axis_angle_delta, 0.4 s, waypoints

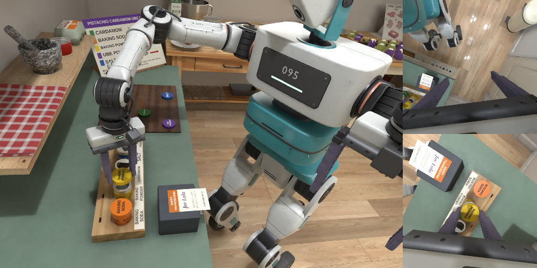R 558 -170 125, 0 0 -100, 99 -13 0, 54. L 348 301 331, 0 0 -100, 0 100 0, 128. Base. Camera 757 314 684, -56 -56 -62, -76 64 11

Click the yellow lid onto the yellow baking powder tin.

right position: 0.0 -0.1 -0.2; gripper: 4.4
left position: 0.0 0.0 0.0
base: 0.0 0.0 0.0
